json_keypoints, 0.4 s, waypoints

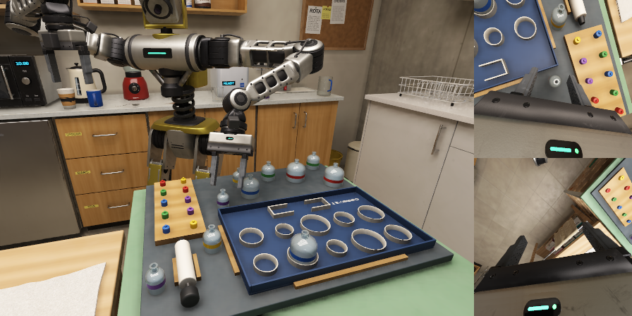R 393 -90 1130, 0 0 -100, 0 100 0, 110. L 416 378 900, 50 6 -86, 10 -99 0, 59. Base. Camera 956 593 1207, -87 -30 -38, -33 94 0
{"right": {"points": [393.2, -90.2, 1249.9, 393.1, -155.2, 1129.8, 393.3, -25.2, 1129.9]}, "left": {"points": [356.2, 371.5, 1003.7, 420.5, 338.9, 899.9, 412.4, 417.5, 900.3]}, "base": [0.0, 0.0, 0.000]}

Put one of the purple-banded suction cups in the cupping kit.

{"right": {"points": [393.2, -89.9, 1249.9, 393.1, -154.9, 1129.9, 393.3, -24.9, 1129.9]}, "left": {"points": [350.3, 360.0, 999.0, 414.0, 327.0, 895.0, 406.1, 405.5, 895.2]}, "base": [-0.2, -0.2, 0.000]}
